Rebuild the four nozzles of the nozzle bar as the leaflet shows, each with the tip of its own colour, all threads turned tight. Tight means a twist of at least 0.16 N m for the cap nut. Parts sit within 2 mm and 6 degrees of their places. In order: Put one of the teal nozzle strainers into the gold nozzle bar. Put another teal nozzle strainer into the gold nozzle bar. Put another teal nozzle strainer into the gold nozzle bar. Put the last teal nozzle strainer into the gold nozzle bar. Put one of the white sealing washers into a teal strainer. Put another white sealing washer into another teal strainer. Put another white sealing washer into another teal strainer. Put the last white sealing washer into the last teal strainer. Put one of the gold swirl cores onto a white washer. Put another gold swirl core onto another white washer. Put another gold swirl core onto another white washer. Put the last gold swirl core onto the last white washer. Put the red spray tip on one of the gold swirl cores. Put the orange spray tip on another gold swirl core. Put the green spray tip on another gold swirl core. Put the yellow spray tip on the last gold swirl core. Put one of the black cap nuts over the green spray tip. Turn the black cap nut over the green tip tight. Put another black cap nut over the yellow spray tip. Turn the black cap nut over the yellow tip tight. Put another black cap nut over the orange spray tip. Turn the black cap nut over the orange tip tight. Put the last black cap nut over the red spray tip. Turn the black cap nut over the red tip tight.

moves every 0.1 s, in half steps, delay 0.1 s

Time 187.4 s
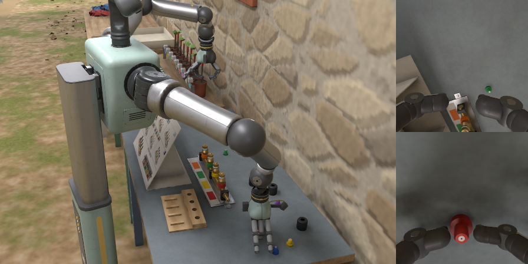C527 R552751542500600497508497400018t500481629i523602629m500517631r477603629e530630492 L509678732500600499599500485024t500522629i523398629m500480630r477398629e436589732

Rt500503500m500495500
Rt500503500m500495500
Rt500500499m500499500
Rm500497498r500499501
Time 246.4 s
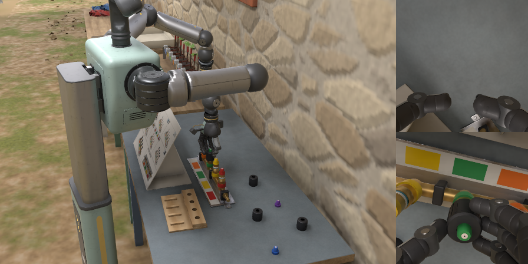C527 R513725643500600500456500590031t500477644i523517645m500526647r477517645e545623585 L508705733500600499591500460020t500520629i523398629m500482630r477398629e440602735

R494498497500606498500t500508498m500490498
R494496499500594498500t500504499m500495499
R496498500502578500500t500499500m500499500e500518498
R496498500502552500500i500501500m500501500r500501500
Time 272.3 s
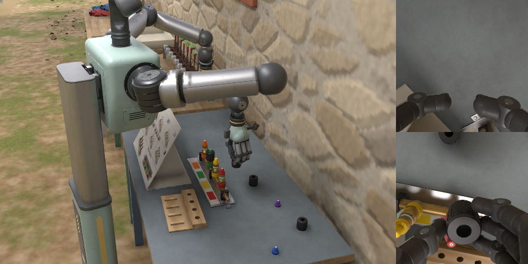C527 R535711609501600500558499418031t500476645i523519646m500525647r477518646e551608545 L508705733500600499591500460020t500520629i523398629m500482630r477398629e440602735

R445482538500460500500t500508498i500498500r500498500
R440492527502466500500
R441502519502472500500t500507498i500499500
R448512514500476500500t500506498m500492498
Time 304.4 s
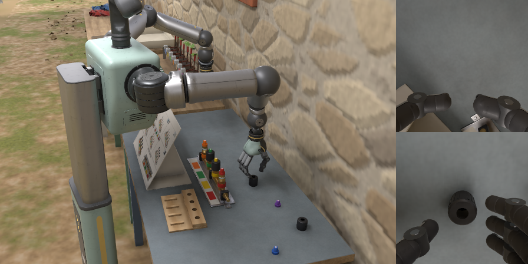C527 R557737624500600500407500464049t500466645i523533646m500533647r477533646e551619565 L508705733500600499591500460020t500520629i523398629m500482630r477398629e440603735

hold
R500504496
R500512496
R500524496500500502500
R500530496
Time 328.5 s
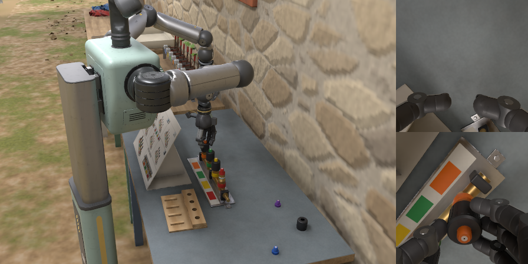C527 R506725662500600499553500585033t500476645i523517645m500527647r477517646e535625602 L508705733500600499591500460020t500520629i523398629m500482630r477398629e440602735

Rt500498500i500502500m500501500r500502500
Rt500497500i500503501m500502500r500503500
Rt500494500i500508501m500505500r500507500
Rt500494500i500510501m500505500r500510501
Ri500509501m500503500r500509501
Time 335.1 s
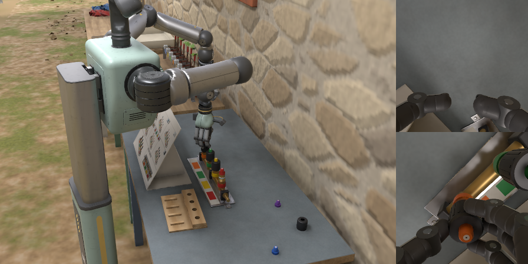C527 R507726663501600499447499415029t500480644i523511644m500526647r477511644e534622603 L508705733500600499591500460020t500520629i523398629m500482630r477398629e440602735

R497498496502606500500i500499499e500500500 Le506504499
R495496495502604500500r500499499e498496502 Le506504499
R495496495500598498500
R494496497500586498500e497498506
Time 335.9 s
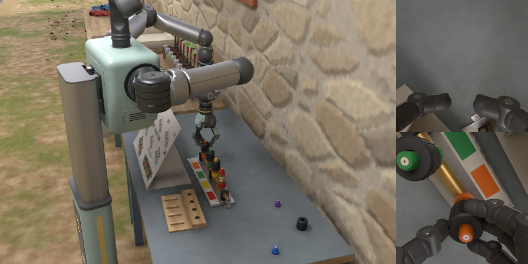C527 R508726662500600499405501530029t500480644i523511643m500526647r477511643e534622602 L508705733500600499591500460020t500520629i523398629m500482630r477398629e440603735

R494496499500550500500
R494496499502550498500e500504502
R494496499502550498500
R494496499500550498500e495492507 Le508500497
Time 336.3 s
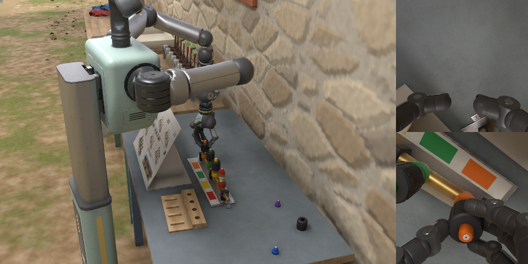C527 R508726662500600499422501563029t500480644i523511643m500526647r477511643e535623602 L508705733500600499591500460020t500520629i523398629m500482630r477398629e440603735

R494496499500552500500
R494496501500550500500e498504504
R494496501502550498500e498500504
R494496501502550498500e497490508
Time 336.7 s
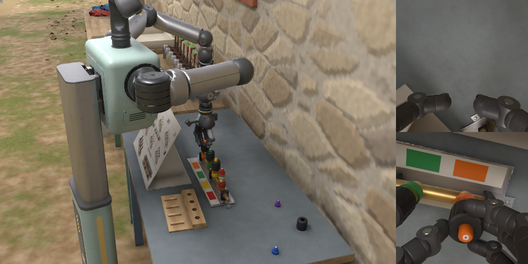C527 R507726662500600499452501588029t500480644i523511643m500526647r477512643e535623602 L508705733500600499591500460020t500520629i523398629m500482630r477398629e440602735

R494496501500550500500
R494496501500550500500
R496496501502540498500
R496496501502526498500e499502506
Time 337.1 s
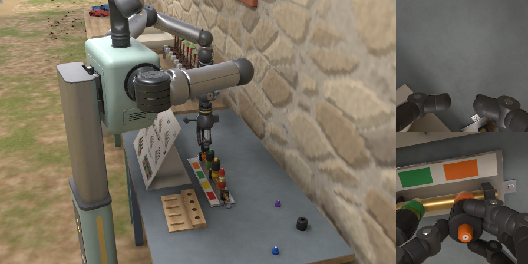C527 R507726661500600499486501599029t500479644i523511643m500526647r477512643e535623602 L508705733500600499591500460020t500520629i523398629m500482630r477398629e440602735

R498498498500488502500
Rt500520492m500477493r500498500
hold
Rt500520492i500497500m500476493r500498500
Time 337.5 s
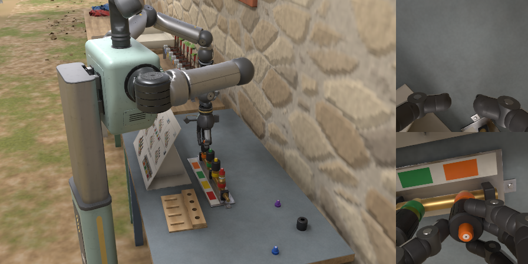C527 R507726661500600499483501599029t500480644i523511643m500527647r477510643e535623602 L508705733500600499591500460020t500520629i523398629m500482630r477398629e440603735

hold
Rt500510497i500499500m500487497r500499500
Rt500499500i500500499m500499500r500501500
Ri500501500m500501500
Rr500502500
Rt500500499i500502500m500501500r500502500
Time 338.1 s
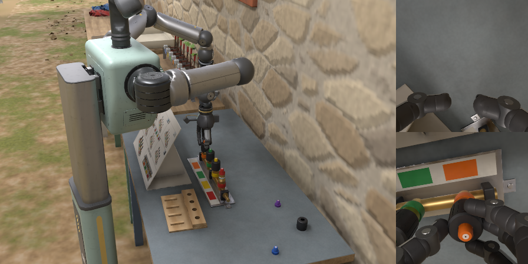C527 R507726661500600499484501599033t500478645i523511643m500528648r477509643e535623602 L508705733500600499591500460020t500520629i523398629m500482630r477398629e440603735

Rt500500499i500503500r500503500
Rt500496500i500507501m500505500r500508501
Rt500490500i500517502m500507499r500518502
Rt500488500i500518502m500506499r500522503
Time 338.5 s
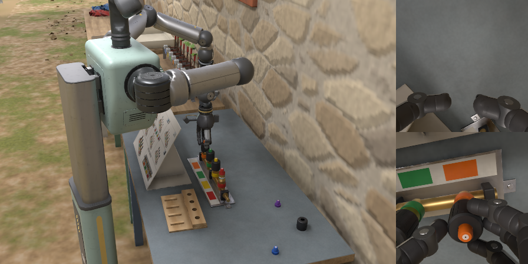C527 R507726661500600499484501599037t500476644i523516644m500531648r477514643e535623602 L508705733500600499591500460020t500520629i523398629m500482630r477398629e440603735

Rt500492500i500513502m500502499
Rt500497501m500499500r500507502
Rm500498500
R500494496m500497500
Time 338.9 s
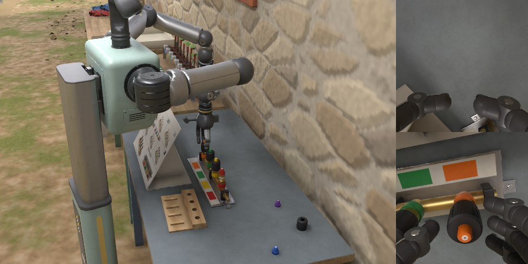C527 R507726662500600499484501599049t500467645i523531646m500534647r477532646e535623602 L508705733500600499591500460020t500520629i523398629m500482630r477398629e440603735

R500484496i500500501
R499468496t500498500i500502501m500500499r500502500e500472500
R499452496m500501500r500502500e493444505
R507448493500494498500e494440501
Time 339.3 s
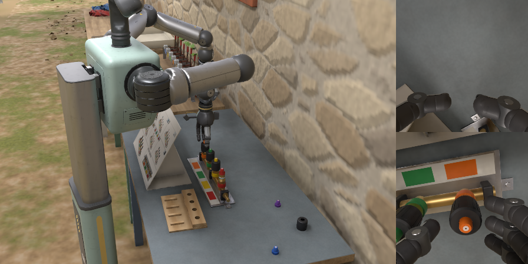C527 R507721661499600499483501599048t500467645i523532647m500532646r477532647e535620601 L508705733500600499591500460020t500520629i523398629m500482630r477398629e440602735

R518456484500488500500e504458486
R540464473500478502500
R563476460500468502500
R575488449500462500500
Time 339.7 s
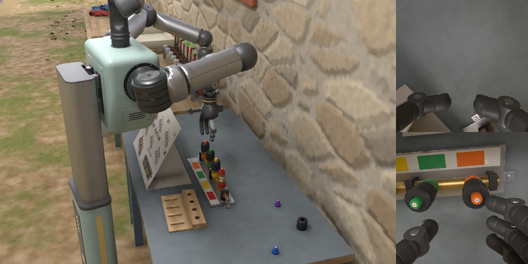C527 R513712658500600499471501596050t500466645i523532647m500533647r477533647e537609597 L508705734500600499591500460020t500520629i523398629m500482630r477398629e440602735

R578494443500456500500
R576500439500448502500
R575506433500442502500
R574508427500438500500
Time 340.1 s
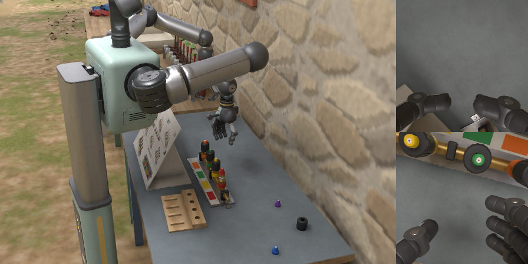C527 R531712645499600499439500579050t500466645i523532647m500533647r477533647e543604584 L508705733500600499591500460020t500520629i523398629m500482630r477398629e440602735

R566510422500436500500
R562514419500434500500
R558516421500432500500
R554516420500432500500
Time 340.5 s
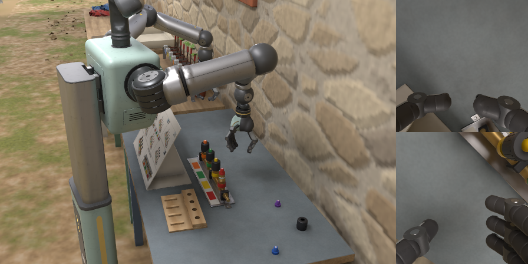C527 R545715628500600499409500541050t500466645i523532647m500533647r477533647e548602568 L508705733500600499591500460020t500520629i523398629m500482630r477398629e440602735

R550516422500434502500e512512433
R548516421500432502500e514532423
R548518421500432500500e509534425
R548518419500432500500e505534426
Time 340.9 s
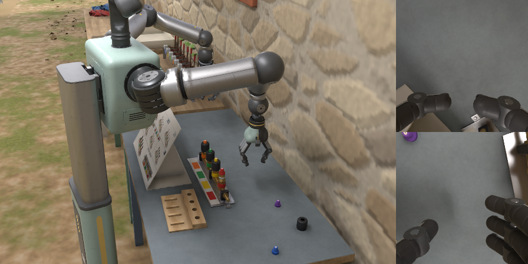C527 R557719611500600500400500491050t500465645i523532647m500533647r477533647e550604552 L508705733500600499591500460020t500520629i523398629m500482630r477398629e440602735

R546516421500434500500e501530428
R546518419500434500500e496528431
R549520417500432500500e494532437
R551520414500432500500e491526442
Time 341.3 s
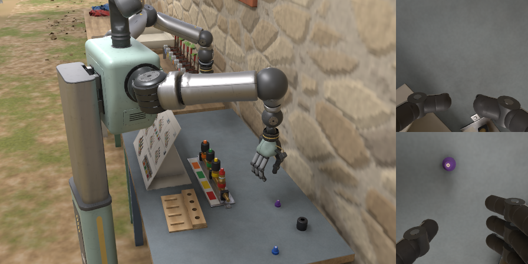C527 R568723594500600500417500444050t500465645i523532647m500533647r477533647e550610535 L508705733500600499591500460020t500520629i523398629m500482630r477398629e440602735

R551520412500434500500e489524446
R551520414500438500500e488524452
R551520414500440500500e487524456
R551522416500446500500e489524460
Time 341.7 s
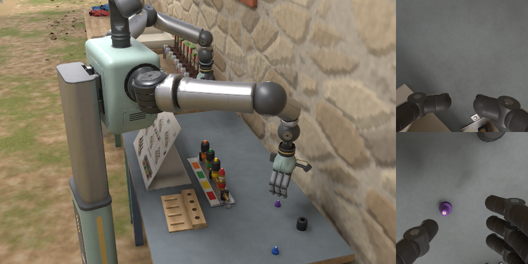C527 R579728574500600500452500412050t500465645i523532647m500533647r477533647e548616522 L508705733500600499591500460020t500520629i523398629m500482630r477398629e440602735

R549524417500452500500e492526467
R543524431500462498500
R533524444500472498500
R519520464500480500500
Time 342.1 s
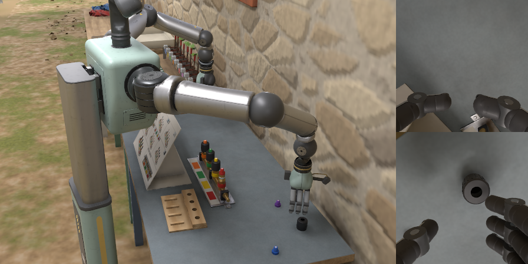C527 R590733558500600500483500401050t500465645i523532647m500533647r477533647e545620514 L509705733500600500591500460020t500520629i523398629m500482630r477398629e440602735

R508514483500490500500
R503508494500496498500
hold
hold
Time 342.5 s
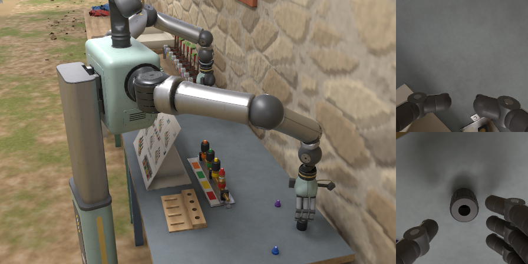C527 R592737554500600500490500400050t500465645i523532647m500533647r477533647e545622514 L509705733500600499591500460020t500520629i523398629m500482630r477398629e440602735

R498498500500500500500
hold
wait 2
R496496501
R496496503
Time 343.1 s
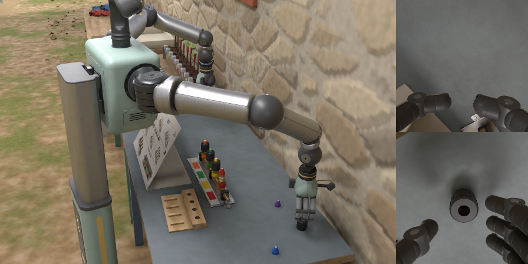C527 R592737554500600500490500400050t500465645i523532647m500533647r477533647e545622514 L509705733500600500591500460020t500520629i523398629m500482630r477398629e440602735

hold
hold
hold
R500506498
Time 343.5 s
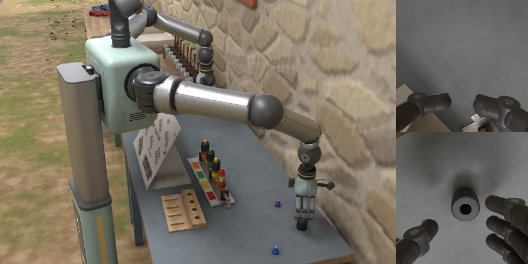C527 R592736554500600500490500400050t500465645i523532647m500533647r477533647e545622514 L508705733500600500591500460020t500520629i523398629m500482630r477398629e440602735

R502514496
R503524494
R502530496
R502528498
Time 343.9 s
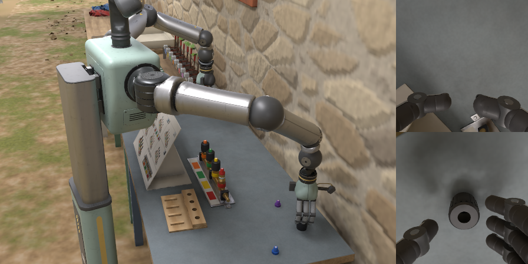C527 R593741553500600500490500400050t500465645i523532647m500533647r477533647e545624515 L508705733500600500591500460020t500520629i523398629m500482630r477398629e440602735

R500522500500500500500
R498514500
R496506500
R498500500
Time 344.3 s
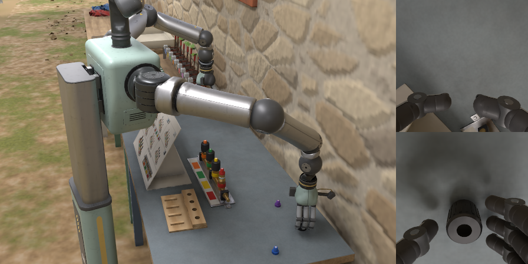C527 R593745553500600500490500400050t500465645i523532647m500533647r477533647e546627517 L509705733500600500591500460020t500520629i523398629m500482630r477398629e440602735

hold
Rt500502500i500498500m500498500r500498500
Rt500506500i500494500m500494500r500495500
Rt500509500i500491500m500491500r500491500
Rt500511500i500493500m500489500r500489500
Rt500506500i500494500m500495500r500495500
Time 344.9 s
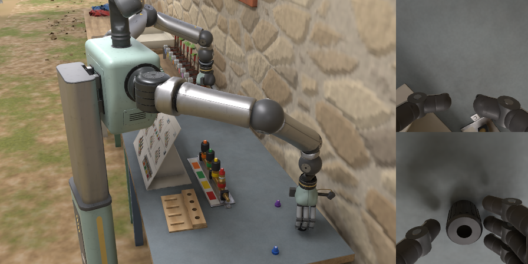C527 R593746553500600500490500400042t500469645i523528647m500529647r477529647e546627518 L509705733500600500591500460020t500520629i523398629m500482630r477398629e440602735

Rt500506500i500495500m500495500r500495500
Rt500504498i500498499m500498499r500499499
Rt500509497i500496498m500495498r500497499
Rt500511495i500496498m500493497r500496498
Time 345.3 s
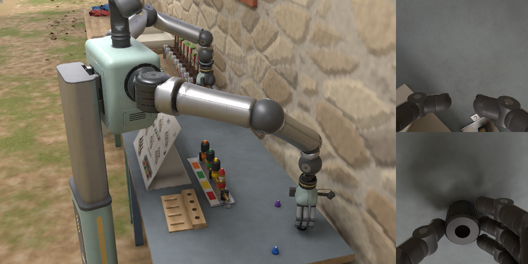C527 R593746553500600500490500400032t500475645i523522647m500525647r477522647e546627518 L508705733500600500591500460020t500520629i523398629m500482630r477398629e440602735

Rt500510497m500492498
Rm500490497
Rt500508498i500497500m500487497r500497500
hold
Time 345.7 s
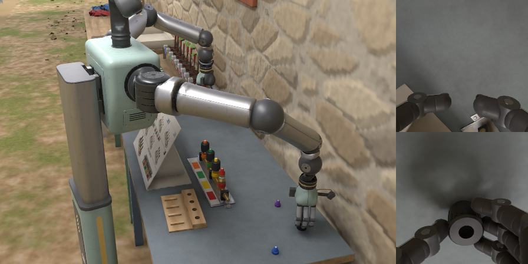C527 R593746553500600500490500400030t500479644i523518645m500527647r477519645e546627518 L509705733500600500591500460020t500520629i523398629m500482630r477398629e440602735

Rt500508498
R496488500500498500500i500498500m500486497
R492476501500496500500
R478464511500490500500t500507498m500489497e494492485
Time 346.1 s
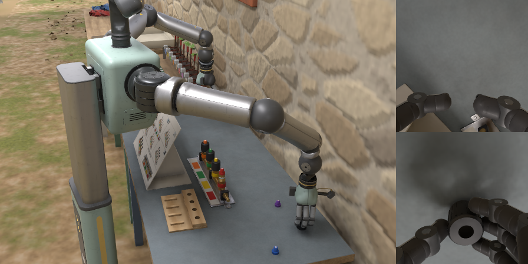C527 R593744553500600500491500400030t500479644i523516645m500526647r477516645e546626517 L509705733500600500591500460020t500520629i523398629m500482630r477398629e440602735

R461456523500480500500t500506498i500501500m500490497r500501500e494490481
R443452535500468500500t500505499m500490498
R428452543500460500500t500504499i500502500m500491498
R419456548500454502500m500490498r500501501
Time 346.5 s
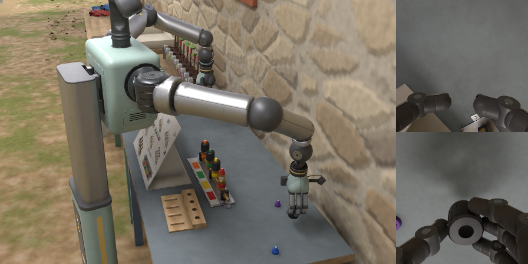C527 R584735560500600500510500400030t500478644i523516645m500526647r477517645e544623512 L508705733500600500591500460020t500520629i523398629m500482630r477398629e440602735

R417458552500448502500m500489497
R419460552500444502500
R419462552500442500500
R417464552500440500500e511478528
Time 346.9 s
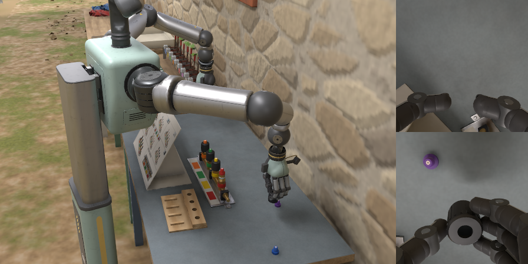C527 R566726571500600500548500412030t500478644i523517645m500526647r477518646e543618511 L508705733500600499591500460020t500520629i523398629m500482630r477398629e440602735

R417462552500440502500e514474536
R417462552500440502500e515476540
R417464550500442502500e515478542
R419464550500446502500e516478550
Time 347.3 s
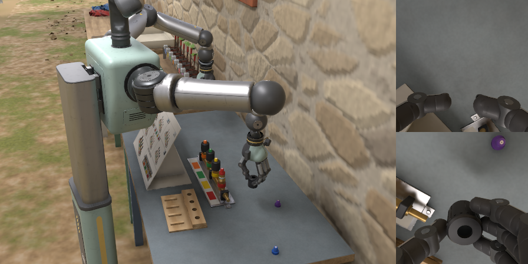C527 R548718583500600500582499443030t500478644i523517645m500526647r477518646e546613517 L508705733500600499591500460020t500520629i523398629m500482630r477398629e440602735

R417464552500448502500e516472562
R419466552500454500500e515464576
R424472547500462500500e511470576
R437482539502472502500e506484561
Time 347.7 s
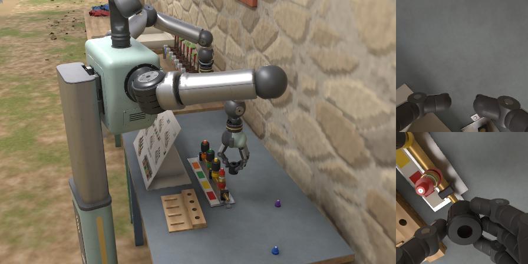C527 R531711595501600500597499477030t500478644i523517645m500526647r477518646e549607531 L508705733500600499591500460020t500520629i523398629m500482630r477398629e440602735

R452492530502480502500
R472500517500488500500
R485504506500494500500
hold
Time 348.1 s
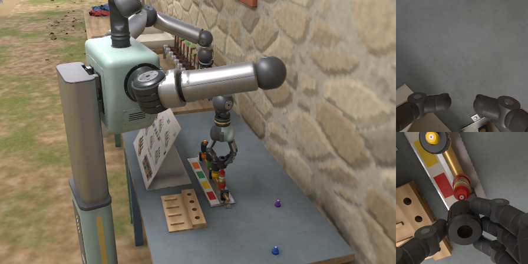C527 R522709601500600500600500490030t500478644i523517645m500526647r477518646e550604542 L508705733500600499591500460020t500520629i523398629m500482630r477398629e440602735

hold
R498500498
hold
hold
hold
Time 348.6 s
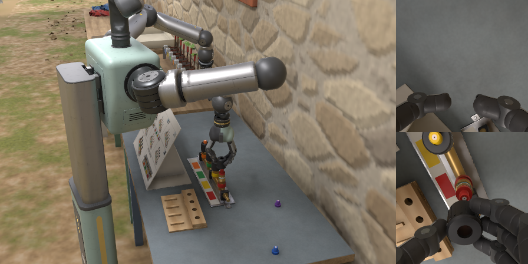C527 R521710601500600500600500491030t500478644i523517645m500526647r477518646e550605543 L508705733500600499591500460020t500520629i523398629m500482630r477398629e440602735

R500498498
R500498496
hold
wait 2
R499504506500500498500
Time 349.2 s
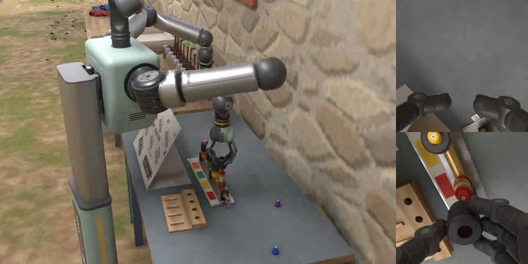C527 R522710601500600500600500491030t500478644i523517645m500526647r477518646e550604543 L508705733500600499591500460020t500520629i523398629m500482630r477398629e440602735

R501510512500500496500
R500518514501500494500
R498524514501500494500
R497534506500500496500
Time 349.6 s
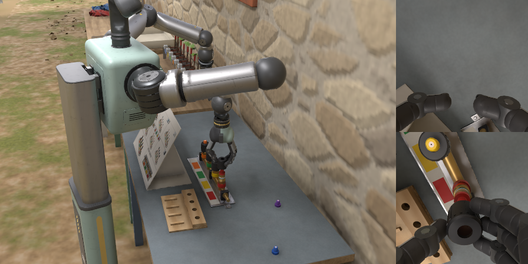C527 R522712603503600500600497490030t500478644i523517645m500526647r477518646e551606547 L508705733500600499591500460020t500520629i523398629m500482630r477398629e440602735

R500540500
R499536496
R498526498
R498518498
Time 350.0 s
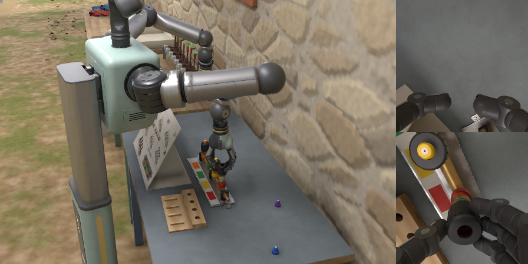C527 R522720604504600500599496490030t500478644i523517645m500526647r477518646e552612550 L508705733500600499591500460020t500520629i523398629m500482630r477398629e440602735

R498514498
R498512500
R498510500
R500508498500500504500
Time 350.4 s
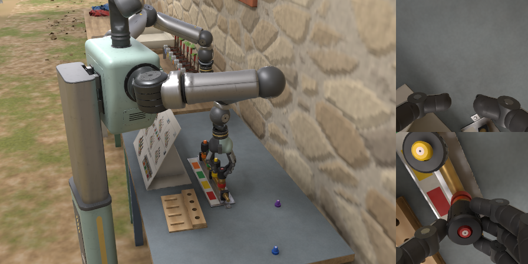C527 R522724605504600500599496490030t500478644i523517645m500526647r477518646e552614551 L508705733500600499591500460020t500520629i523398629m500482630r477398629e440602735

R500506498501500508500
R500502500501500506500
hold
hold
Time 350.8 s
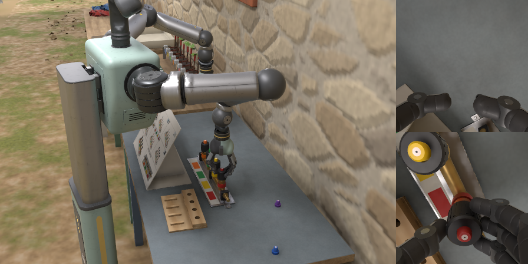C527 R522725604501600500600499490030t500477645i523517645m500525647r477518646e552616549 L508705733500600499591500460020t500520629i523398629m500482630r477398629e440602735

hold
R498502500500524500500
R498502500500552500500
R498500500500578500500e500510500
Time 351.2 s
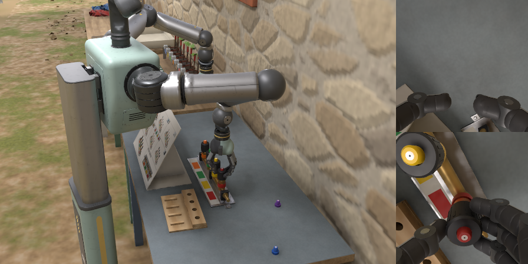C527 R522725605501600500598499478030t500477645i523517645m500525646r477518646e552616549 L508705733500600499591500460020t500520629i523398629m500482630r477398629e440602735

R498500502500596500500
R498500502502602500500
R500502502502602498500
R500500502500602498500e500512498 Le506500499
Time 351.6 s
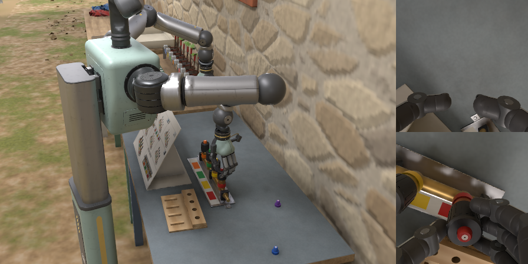C527 R523725605500600500561500421030t500477645i523517645m500525647r477518646e552619548 L508705733500600499591500460020t500520629i523398629m500482630r477398629e440603735

R500500500500606500500
R500502500502606500500
R500500500502604498500e501510494
R500500500500602498500
